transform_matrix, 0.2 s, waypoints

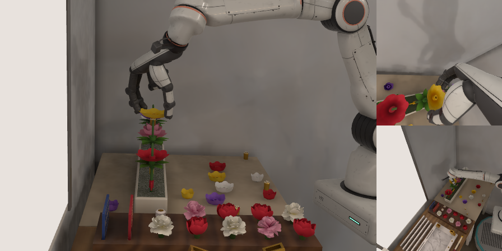R 678 -162 256, -16 -10 -98, 55 -84 0, 78, tips 21 14 177, 34 114 178, 9 113 178, -14 58 87, -31 57 79. Base. Camera 1030 1157 553, -32 -92 -24, -95 31 5
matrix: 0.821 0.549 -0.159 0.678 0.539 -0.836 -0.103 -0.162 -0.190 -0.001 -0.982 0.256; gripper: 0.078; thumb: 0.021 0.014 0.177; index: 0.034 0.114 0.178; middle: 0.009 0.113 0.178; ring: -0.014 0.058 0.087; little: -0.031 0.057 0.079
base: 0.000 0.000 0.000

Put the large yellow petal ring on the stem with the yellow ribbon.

matrix: 0.820 0.549 -0.162 0.679 0.538 -0.836 -0.110 -0.162 -0.195 0.003 -0.981 0.250; gripper: 0.064; thumb: 0.022 0.017 0.177; index: 0.033 0.112 0.178; middle: 0.009 0.112 0.178; ring: -0.015 0.058 0.086; little: -0.029 0.057 0.079
